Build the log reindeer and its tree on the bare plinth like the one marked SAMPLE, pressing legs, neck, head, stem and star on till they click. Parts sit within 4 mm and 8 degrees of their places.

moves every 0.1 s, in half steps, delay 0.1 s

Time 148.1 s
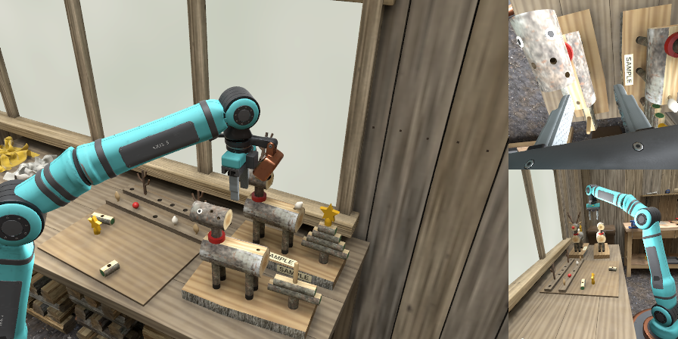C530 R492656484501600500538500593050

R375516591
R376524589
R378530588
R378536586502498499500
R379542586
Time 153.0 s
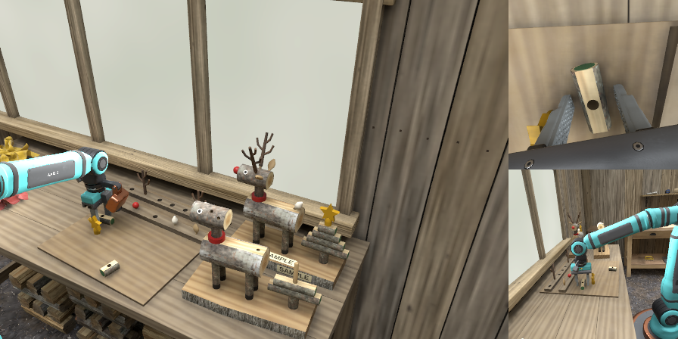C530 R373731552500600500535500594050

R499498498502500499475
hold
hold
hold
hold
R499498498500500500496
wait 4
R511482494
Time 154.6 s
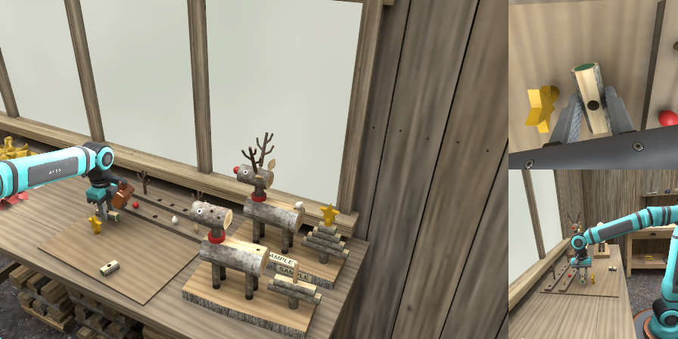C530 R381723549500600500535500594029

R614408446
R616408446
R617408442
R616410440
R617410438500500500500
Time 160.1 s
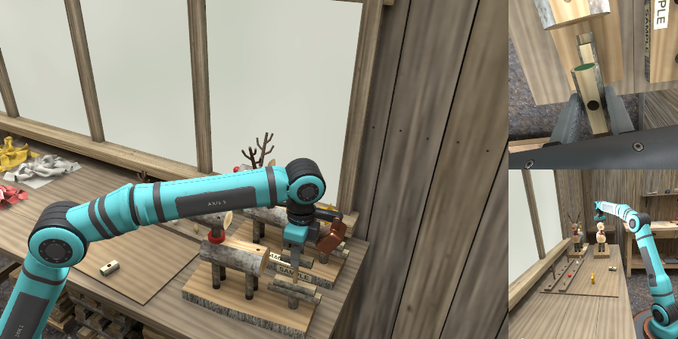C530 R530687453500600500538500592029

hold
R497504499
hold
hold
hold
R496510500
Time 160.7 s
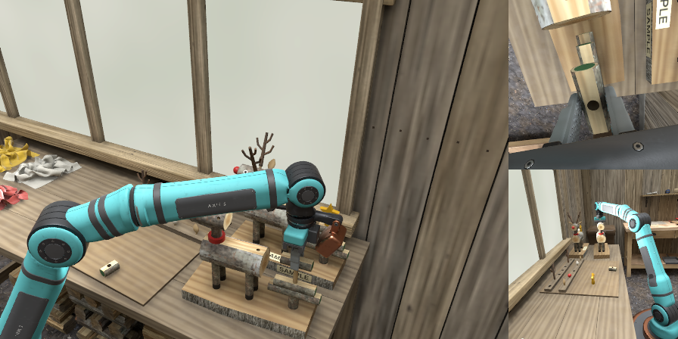C530 R530688453500600500538500592029

R496524500
R496544500
R497556499
R497556499
R497550499
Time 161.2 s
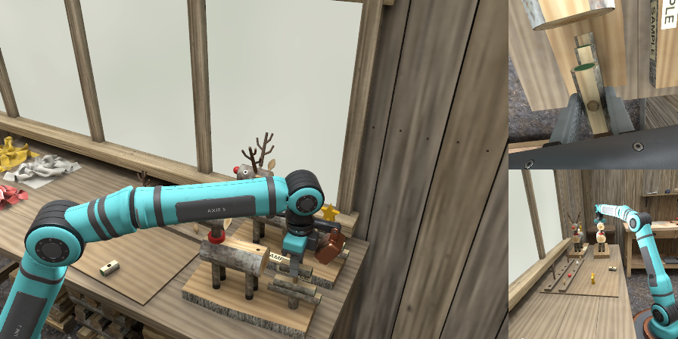C530 R530695453500600500538500592029

R497538499
R497528499
R497516499
hold
R496500500
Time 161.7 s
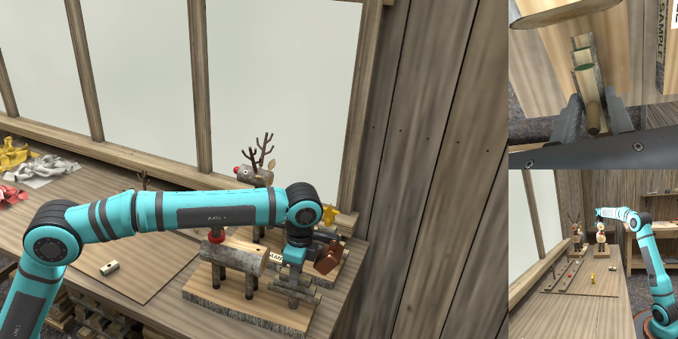C530 R530702453500600500538500592029

hold
hold
R497498499500500500517
hold
hold
hold
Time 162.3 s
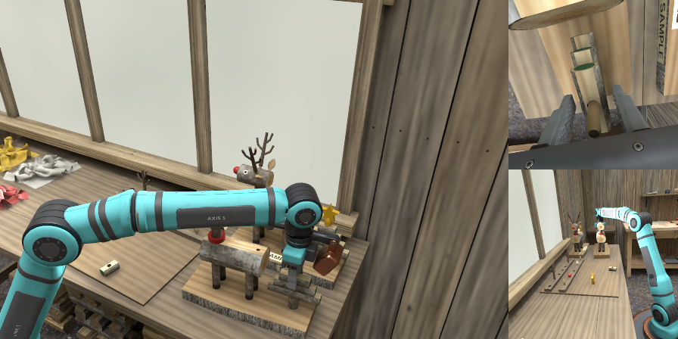C530 R530703453500600500538500592046

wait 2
R496478500
R496458500
R493424499
R484400498
R455388495502498499500
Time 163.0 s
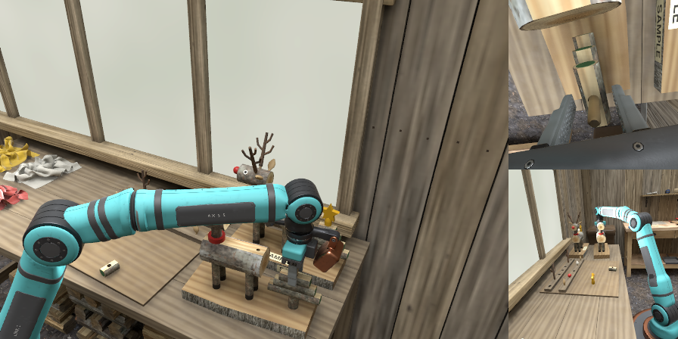C530 R530698453500600500538500592046

R421392492504494498500
R385412485506490500500
R362438478506488500500
R349466475506486500500
R344488475506482498500
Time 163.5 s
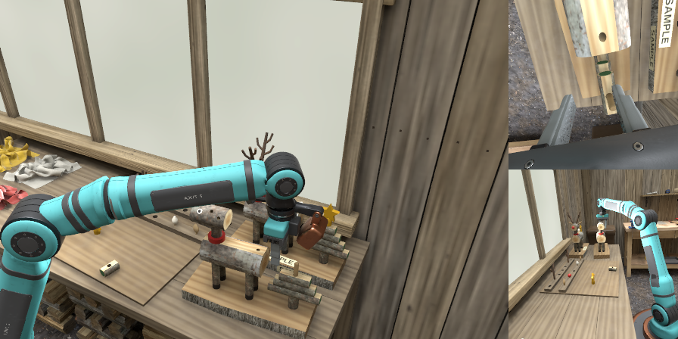C530 R516680451500600503535498594046

R342506477506478498500
R341518478506476498500
R342528479506474498500
R343534482503470497500
R344540489503468497500
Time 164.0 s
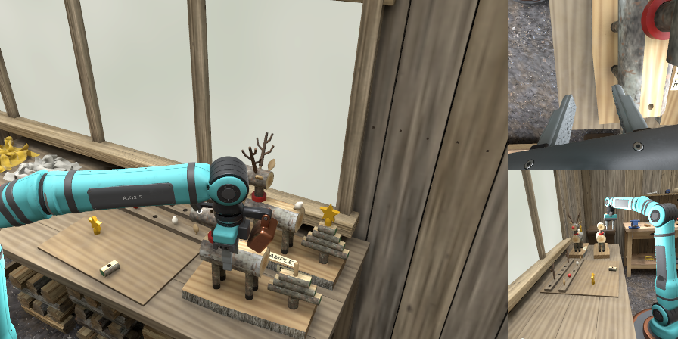C530 R486681446501600506521494597046

R345546495501464496500
R345550504502462498500
R347554513500458496500
R351556523498456498500
R353560533498454496500
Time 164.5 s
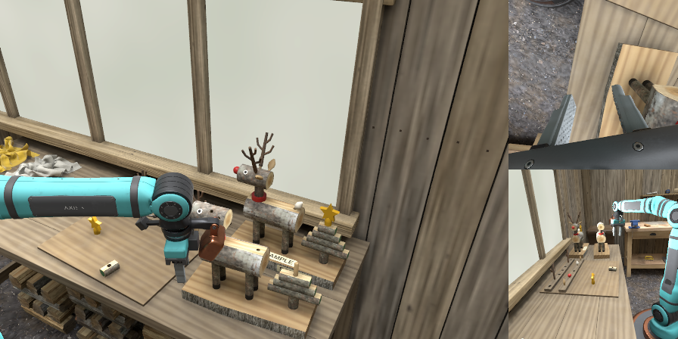C530 R457690446501600508498492600046

R358560545498452498500
R363560555496450497500
R368560566496450497500
R373560576496450499500
R378558586496450499500
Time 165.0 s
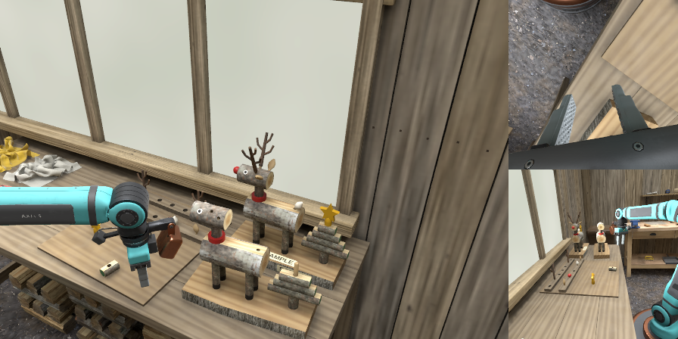C530 R431702455501600506467495594046

R385554594496450498500
R392552602496452500500
R399548610496454500500
R407544613494458501500
R415540611496462502500
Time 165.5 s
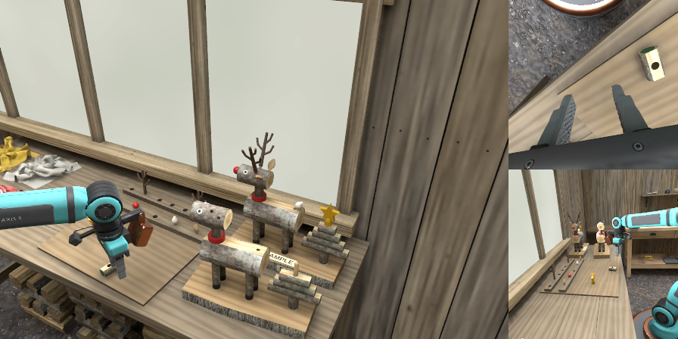C530 R409713473501600502438499579046

R434530596497470500500
R450524577499478501500
R470512550
R484504527501494502500
R493500511
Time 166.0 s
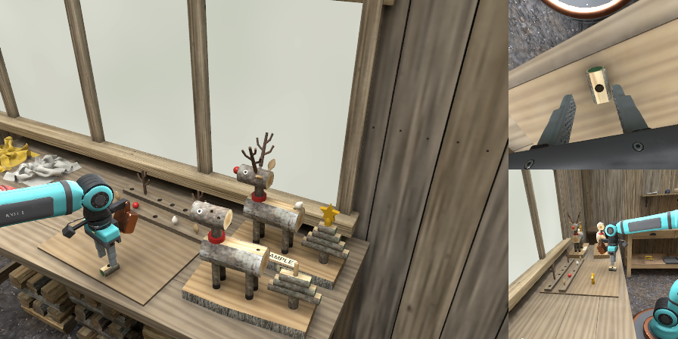C530 R397719490500600499424501565046

hold
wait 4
R500498497
hold
hold
hold
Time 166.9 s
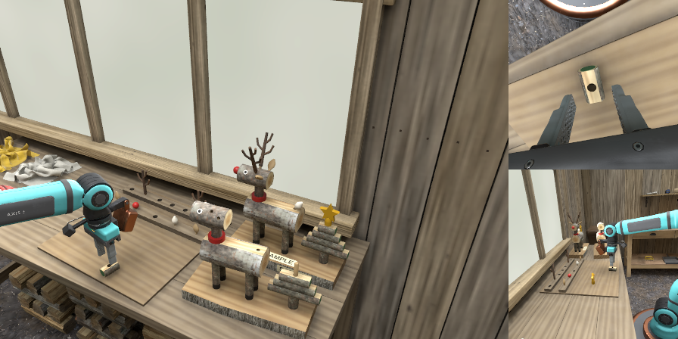C530 R396720491500600500423500564046

R500512497
R500528497
R500546497
R500554497
R500552497
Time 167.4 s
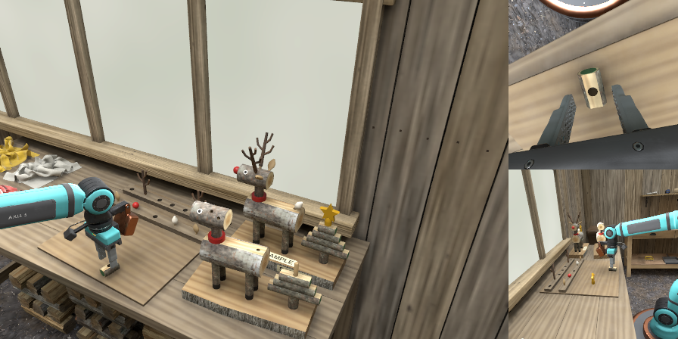C530 R396725491500600500423500564046

R499542498
R499526498
R499512498
hold
hold
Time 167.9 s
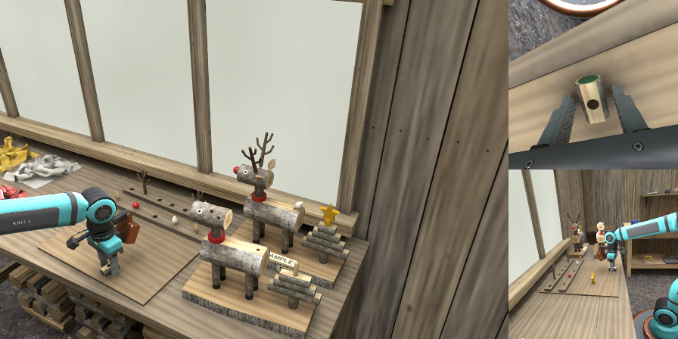C530 R396731491500600500423500564046

hold
R499498498500500500479
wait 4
R499498498500500500496
hold
hold
hold
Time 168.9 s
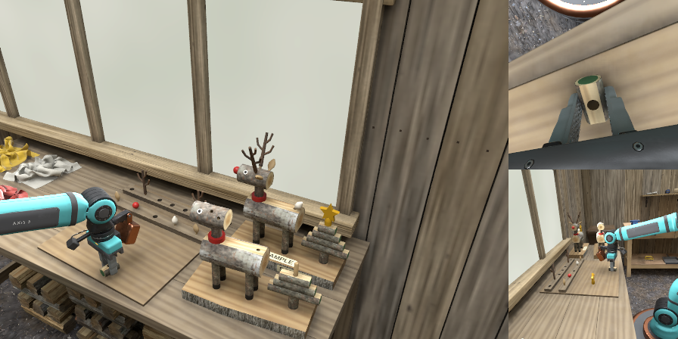C530 R396731491500600500423500564029

hold
R505484491502502499500
R513468478503506497500
R531448456505516496500
R548434436505524496500
R563424420506532495500
R572418410506536495500
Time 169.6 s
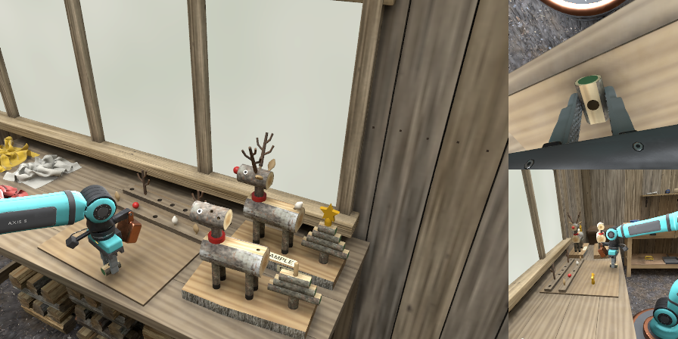C530 R400725486501600502427499569029

R579414407506540494500
R584414406505542494500
R589414410505544494500
R594414412506544495500
R600416416505546496500
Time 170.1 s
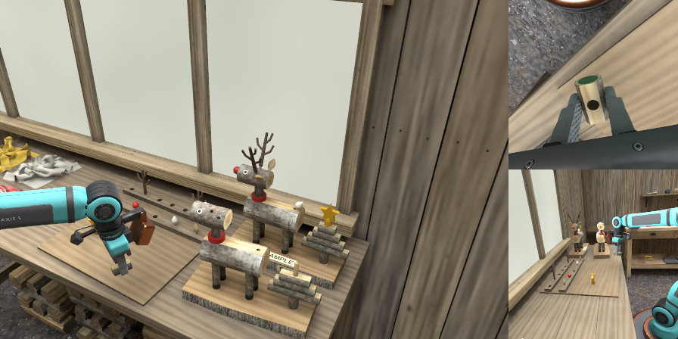C530 R415710470505600506447498585029

R605420421505546498500
R612424427505546498500
R617428433504546500500
R625432440504544501500
R628436447503542503500
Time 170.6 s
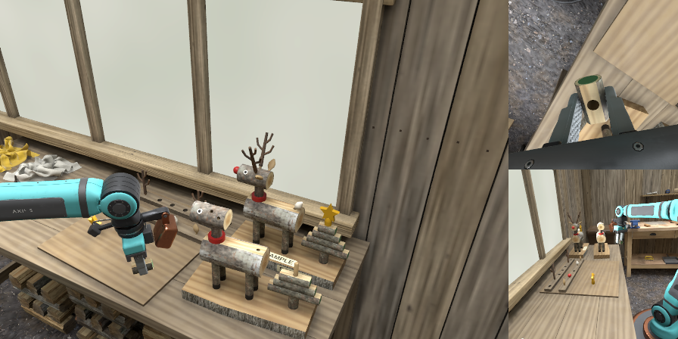C530 R435695455508599508474494596029

R634444456504540503500
R637450464502540502500
R641456473502538504500
R643462480500536504500
R646468488498532506500
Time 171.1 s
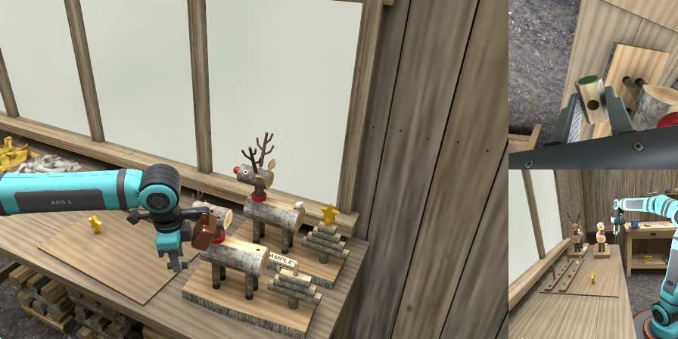C530 R463683447508599508504492600029

R646474495498530506500
R645480501497528506500
R645486507497526505500
R645492512497524505500
R645496515495522505500
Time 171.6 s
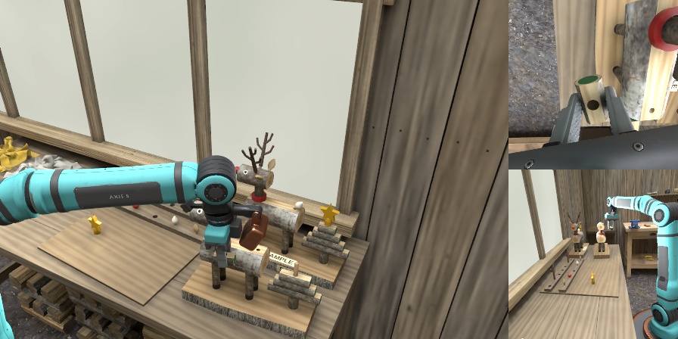C530 R489679446505600505522494597029

R645502519495520505500
R644506523495518506500
R636512526495514506500
R623516525496512506500
R595522521497510503500
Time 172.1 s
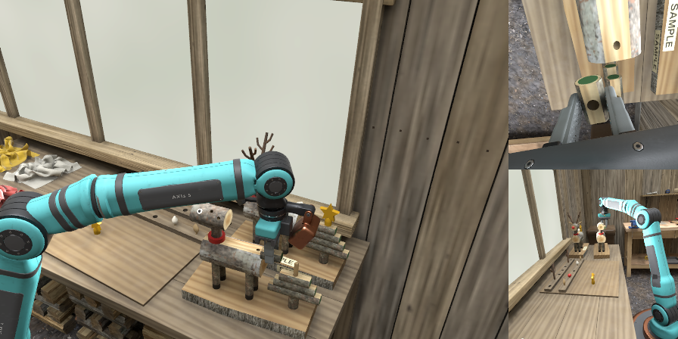C530 R517680450502600502534498594029

R565524513
R535518507
hold
hold
hold
